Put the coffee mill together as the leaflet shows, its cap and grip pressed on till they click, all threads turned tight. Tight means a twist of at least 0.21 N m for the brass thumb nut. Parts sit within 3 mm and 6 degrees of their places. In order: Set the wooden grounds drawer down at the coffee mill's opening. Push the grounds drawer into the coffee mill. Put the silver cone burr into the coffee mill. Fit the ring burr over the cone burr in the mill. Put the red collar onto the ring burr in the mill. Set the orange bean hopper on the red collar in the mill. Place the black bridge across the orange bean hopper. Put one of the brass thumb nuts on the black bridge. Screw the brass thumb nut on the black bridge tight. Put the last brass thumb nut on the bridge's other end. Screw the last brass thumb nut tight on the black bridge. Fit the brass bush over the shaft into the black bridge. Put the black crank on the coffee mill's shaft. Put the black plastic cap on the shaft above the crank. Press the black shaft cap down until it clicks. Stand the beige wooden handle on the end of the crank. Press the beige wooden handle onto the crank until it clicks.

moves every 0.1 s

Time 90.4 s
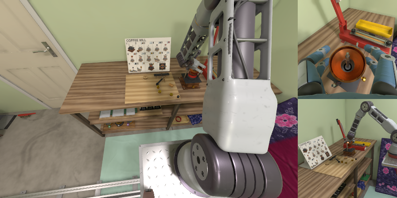C554 R596619419568555549559500419085t519449646i518550647m482554646r482446646e551504339 E494554

R500504500m500457494
R500505500
R500506500m500456494
R500506500
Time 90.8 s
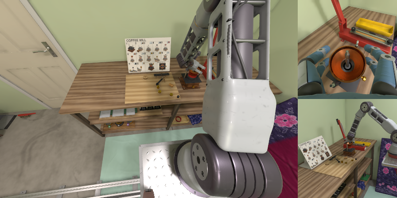C554 R596621419568555549559499419085t519449646i518550647m482554646r482446646e551505340 E494554

R500506500
hold
hold
R500502500500500500500
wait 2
R499502499
Rt500497500i500504500m500459496r500541496
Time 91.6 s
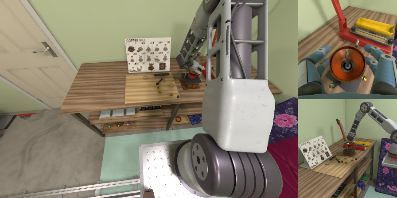C554 R596622419568555549559500419085t519449646i518550647m482554646r482446646e551506341 E494554

Rt500493500i500507500m500462498r500538498
Rt500490500i500510500m500466500r500534500
Rt500489500i500511499m500470502r500530502
Rt500492500i500509499m500474503r500526503
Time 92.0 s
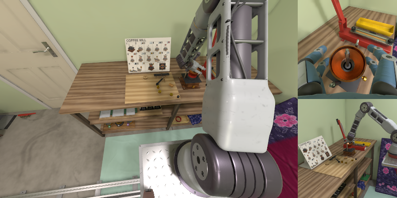C554 R596622419568555549559500419105t519439646i518560647m482555648r482446648e551506341 E494554

Ri500506500m500476503r500524503
Rm500478503r500522503
R500503500m500480502r500519502
Rm500482502r500517502
Rm500484501r500515501
Rm500486501r500512501
Rm500489501r500510501
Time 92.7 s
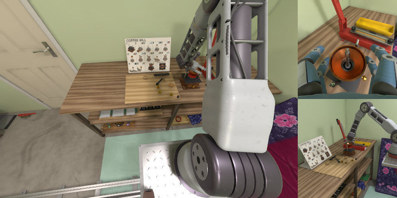C554 R596622419568555549559500419116t519434646i518566647m482555650r482445650e551506341 E494554

Rm500491500r500508500
Rm500493500r500506500
Rm500495500r500504500
Rm500497500r500502500
Rm500499499r500500499
Rm500501499r500498499
Rm500503499r500496499
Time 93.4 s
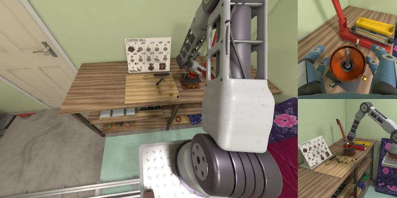C554 R596623419568555549559500419116t519434646i518566647m482556648r482443649e551506341 E494554

Rm500504499r500495499
Rm500507499r500493499
Rm500507499r500494499
Rm500506499
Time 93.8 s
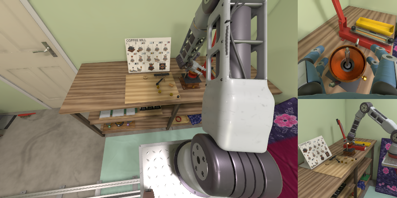C554 R596623419568555549559500419116t519434646i518566647m482563647r482436648e551506341 E494554

Rr500498499
hold
R497496498
R491486493
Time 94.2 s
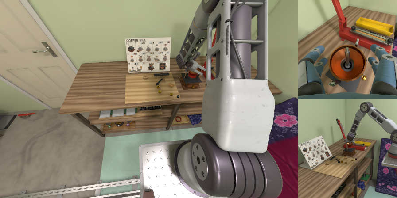C554 R595622418568555549559500419116t519434646i518566647m482566647r482434647e551506341 E494554

R482479487498496500500t500504500i500498500m500498500r500503500
R471478482493488502500t500507500i500494500m500494500r500506500
R464483480487479504500t500510500i500491500m500491500r500509500
R461490480484472504500t500509500i500490500m500490500r500510500
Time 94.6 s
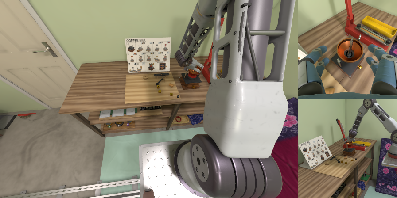C554 R582614411555563554574493433100t519443646i518559647m482559647r482442647e547494331 E494554

R461497483483467504500t500507500i500489500m500489500r500511500
R462500487483465504500t500505500i500489500m500489500r500511500
R464500493483464503500t500505500i500489500m500489500r500511500
R466500500484464502500t500506500i500489500m500489500r500511500
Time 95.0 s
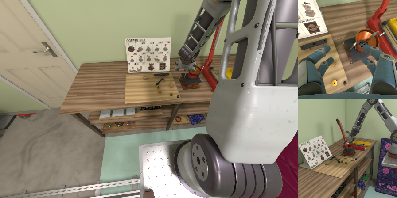C554 R566614407524578557597485480079t519451646i518546647m482545647r482455647e548485322 E494554

R469499507486463501500t500507500i500488500m500489500r500511500
R471500512487463499500t500508500i500488500m500488500r500512500
R472500514488462498500t500508500i500488500m500488500r500512500
R472499515489462497500t500508500i500495500m500495500r500505500
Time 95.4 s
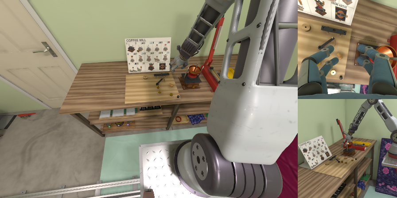C554 R553614411498588547593484534055t519460646i518532647m482532647r482469647e550485322 E494554

R473499516490463495500t500509500i500495500m500495500r500505500
R474504517490463494500t500510500
R475512519490464492500t500507499i500486497m500486497r500513497
R477521524490464491500t499500500i500499500m500499500r500501500
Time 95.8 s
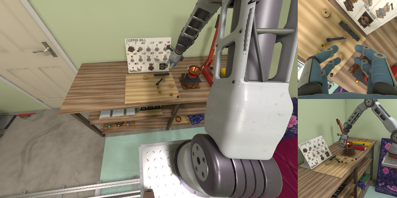C554 R542617418487595530561484578037t519471646i518524646m482523646r482477645e549492329 E494554

R478530528490465491500t500501500i500502500m500502500
R481542532489466490500t500502501i500505501
R483549535490468490500
R485554536491471490500t500501500
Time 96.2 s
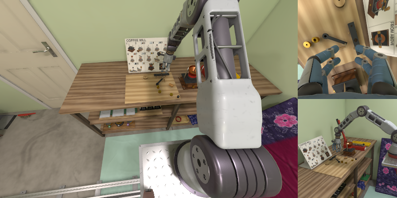C554 R534635431491599509516493598040t518472647i518528646m482528646r482473647e543514346 E494554

R488549533493475491500
R490540526495480493500
R494527518497487495500
R497513509499494498500
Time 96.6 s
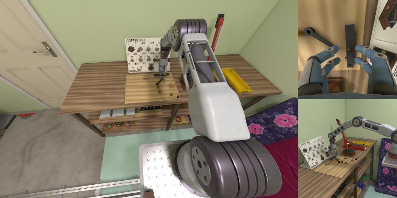C554 R531649439499600500491500600040t518472646i518528646m482528646r482472647e538541357 E494554

hold
hold
R500500501500500500500
hold
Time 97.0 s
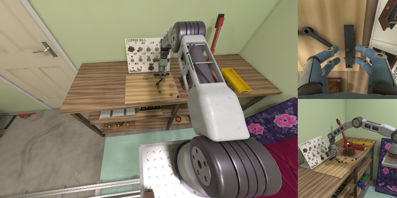C554 R531650441500600500490500599040t518472646i518528646m482528646r482472647e538543358 E494554

R500500500
R500501501
R501504504
R502508505500501500500
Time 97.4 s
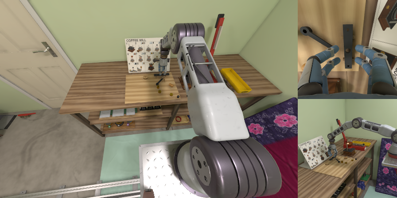C554 R531651441500600500490500599040t518472646i518528646m482528646r482472647e538544358 E494554

R501512503
R500513501
R500515500
R500512500
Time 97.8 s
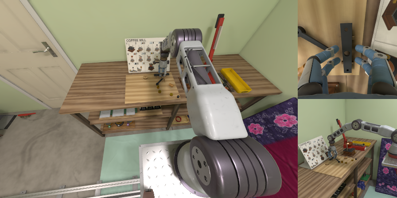C554 R531657442500600500490500600040t518472646i518528646m482528646r482472647e538549359 E494554

R500507500
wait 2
Rt500503500i500497500m500498500r500503500
Rt500505500i500495500m500496500r500505500
Rm500496500r500505500
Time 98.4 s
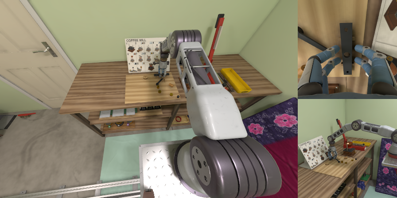C554 R531658442500600500490500600035t518475646i518526646m482527646r482475647e538550359 E494554

Rt500505500i500495500m500496500r500505500
Rt500505500i500495500m500496500r500505500
Rt500505500i500495500m500496500r500505500
Rt500505500i500495500m500496500r500505500
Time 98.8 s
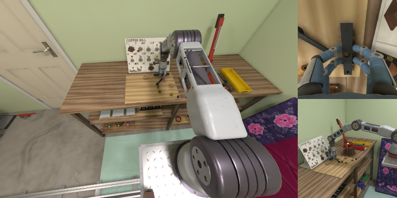C554 R531658442500600500490500600024t518480647i518520647m482522646r482480647e538550359 E494554

Rt500499500i500501500m500496500r500501500
Rt500502499i500497499m500498499r500503499
Rt500509497i500487496m500490497r500512496
Rt500515495i500479492m500482493r500520492
Rt500517494i500476490m500478491r500524490
Rt500516493m500478491
Rr500522490
Ri500476490
